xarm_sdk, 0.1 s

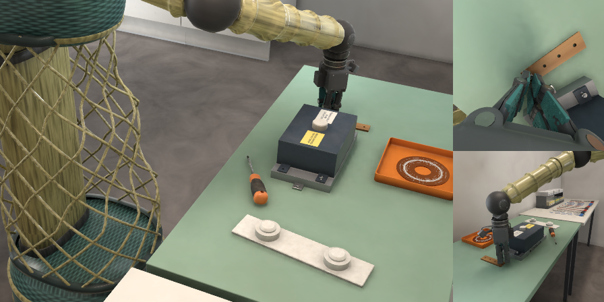R 761 159 850, 0 0 -100, 63 -78 0, 8. Camera 1088 -1362 1701, -32 78 -54, 92 40 3
arm.set_servo_cartesian([761.0, 159.0, 849.9, -180.0, -0.1, 38.7])
arm.set_gripper_position(58)

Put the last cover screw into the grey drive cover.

arm.set_servo_cartesian([761.2, 158.9, 853.2, -180.0, -0.1, 38.7])
arm.set_gripper_position(0)
